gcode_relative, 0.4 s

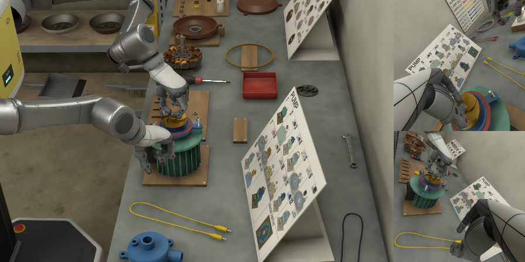R 576 -326 226, 0 0 -100, 71 70 0, 13, tips 15 30 134, 16 71 135, 7 47 81, -11 43 72. L 592 -49 188, 0 1 -100, -88 47 1, 0, tips 18 -39 122, 19 -63 123, 7 -47 76, -11 -43 68. Base. Camera 799 -1568 1246, -7 80 -59, 100 6 -4

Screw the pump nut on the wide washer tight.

T1 G91 G1 X0.0 Y0.0 Z0.0 A0.0 B0.0 C0.0 S12.9
T2 G91 G1 X0.0 Y0.9 Z-0.6 A0.3 B0.3 C-42.6 S0.0
T2 M100 (middle) 0.1 -0.1 -4.6
T2 M100 (ring) 0.0 -0.6 -4.0
